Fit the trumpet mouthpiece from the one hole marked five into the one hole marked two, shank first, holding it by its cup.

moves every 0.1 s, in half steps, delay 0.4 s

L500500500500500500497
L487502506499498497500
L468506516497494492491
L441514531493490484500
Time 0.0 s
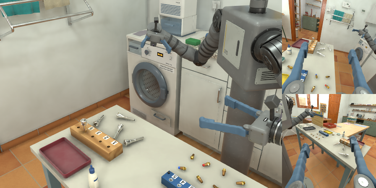C528 R516610570500507400403475498124e587650638 L550606417428507570569493572124e655647412

L417518543489484479493
L398524553487482473500
L387526559487480473494
L379528563487480473500e428468425
L377528564487478473493e411458419
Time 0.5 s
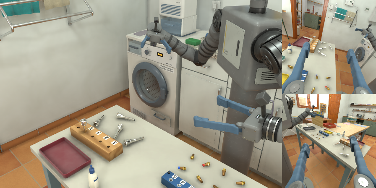C528 R516610570500507400403475498124e587650638 L545608420427512567566491574110e653647410

L376528566485478473500e391444409
L376528566485478473494e373428406
L383528564487478473500e361420415
L390528558488480476500e354424433
L398528553488480476493e350442462
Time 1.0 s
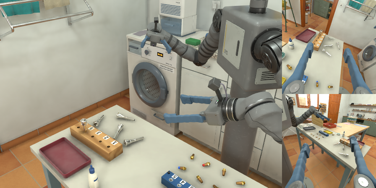C528 R516609570500507400403475498124e587650638 L521613433423533555554487583095e641642398

L400528549487482478500e338468491
L400528549488482476494e333486517
L394530553488482476500
L387534559489480474493
L383536564487480473500e323466560
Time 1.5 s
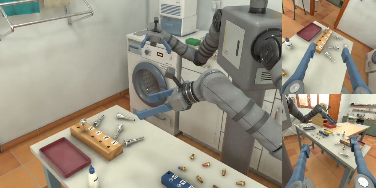C528 R516609570500507400403475498124e587650638 L498619446425551541540486591082e613628382

L380540567485480473493e331442561
L381542565485480473500e341420561
L382546562485480473495e352408567
L387550555485480471500e366404575
L393554549485480471496e379404582
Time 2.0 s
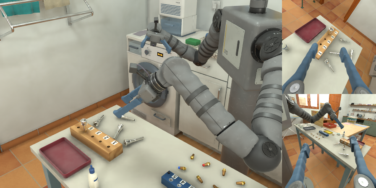C528 R516610570500507400403475498124e587650638 L476626457431567527526488596064e578625389

L408554539487480473500e398412581
L425552529487482478500e419424576
L446544518491486484500e443442559
L464534510494490489500e465462542
L481522504e481480523
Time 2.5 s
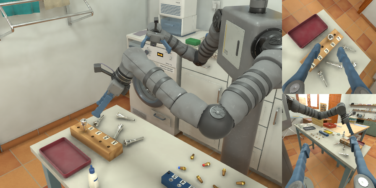C528 R516610570500507400403475498124e587650638 L453636469444582510511495599053e549607404

L493510502499498497500
L498504499
hold
hold
L491516501e496498505
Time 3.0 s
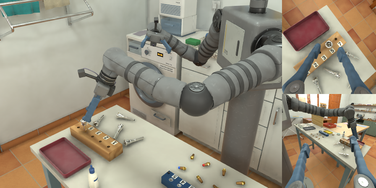C528 R516610570500507400403475498124e587650638 L443644473451587501502500600053e537596416

L480532501e494498510
L474544501
L472546500
L478538500
L483530500
hold
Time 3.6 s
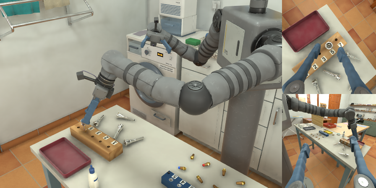C528 R516610570500507400403475498124e587650638 L442647473452588501502500600053e536596417

hold
hold
L500500500500500500460
L500500500500500500460
L500500500500500500460
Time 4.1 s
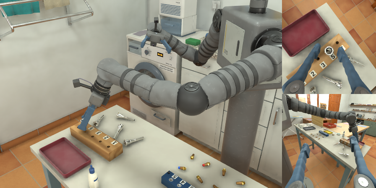C528 R516610570500507400403475498124e587650638 L438653473452588501502500600053e535598420

L500500500500500500460
L500500500500500500480
hold
hold
hold
hold
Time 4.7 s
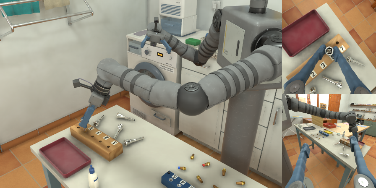C528 R516609570500507400403475498124e587650638 L438654473452588501502500600020e535598420

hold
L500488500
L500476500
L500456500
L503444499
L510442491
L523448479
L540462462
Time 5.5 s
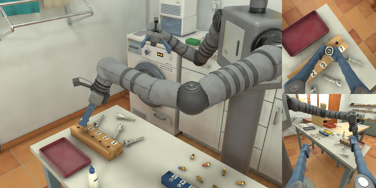C528 R516610570500507400403475498124e587650638 L438652473452588501502500600020e535598420

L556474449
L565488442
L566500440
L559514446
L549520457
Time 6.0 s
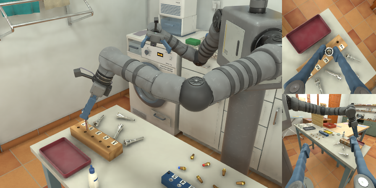C528 R516610570500507400403475498124e587650638 L442641469451587501502500600020e536592416

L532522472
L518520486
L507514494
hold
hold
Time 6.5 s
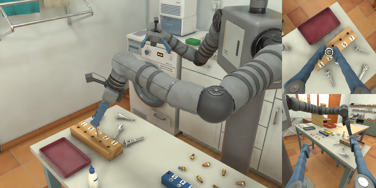C528 R516609570500507400403475499124e587650638 L454642458451587501502500600020e546592402

hold
L498502499
L496502499
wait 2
L497500501
hold
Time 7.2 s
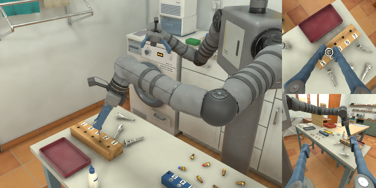C528 R516610570500507400403475498124e587650638 L455645457452588501502500600020e548594400

hold
L500500500
hold
L501502498
L501506498
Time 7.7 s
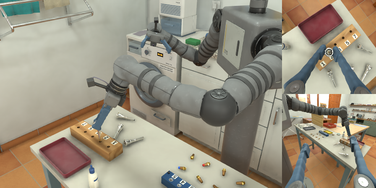C528 R516610570500507400403475498124e587650638 L454645457452588501502500600020e548594400

L501510498
L500512500
hold
hold
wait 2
L500510500
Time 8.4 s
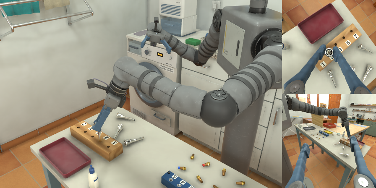C528 R516610570500507400403475498124e587650638 L455647456452588501502500600020e548595400

L500520500
L500530500
L500532500
L500528500
L502522501
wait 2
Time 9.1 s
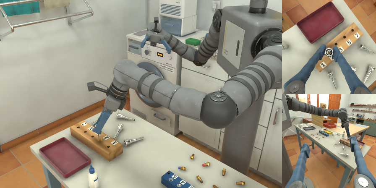C528 R516610570500507400403475498124e587650638 L455650456452588501502500600020e548596400

L500502500
hold
hold
L500502500500500500532
hold
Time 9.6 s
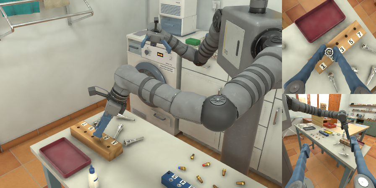C528 R516609570500507400403475498124e587650638 L455654456452587501502500600020e549598400

hold
hold
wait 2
L504490501
L511474500
L522446500
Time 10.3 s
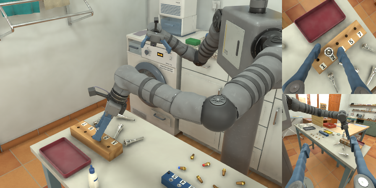C528 R516610570500507400403475498124e587650638 L455654456452588501502500600052e549598400

L533420498
L541400499
L546388498
L545392500
L539408500
